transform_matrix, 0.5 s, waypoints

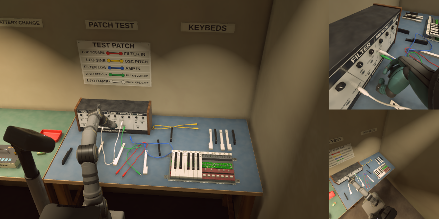R 612 58 92, 54 38 -75, 10 -92 -39, 5, tips 14 26 90, 16 52 92, 5 36 61. Base. Camera -794 -384 1244, 81 6 -58, 7 -100 0
matrix: 0.836 0.102 0.540 0.612 -0.133 -0.916 0.379 0.058 0.533 -0.389 -0.751 0.092; gripper: 0.005; thumb: 0.014 0.026 0.090; index: 0.016 0.052 0.092; middle: 0.005 0.036 0.061
base: 0.000 0.000 0.000

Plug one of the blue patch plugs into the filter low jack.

matrix: 0.838 0.263 0.478 0.587 -0.014 -0.865 0.502 -0.028 0.545 -0.427 -0.721 0.151; gripper: 0.010; thumb: 0.014 0.023 0.090; index: 0.014 0.056 0.091; middle: 0.005 0.036 0.063
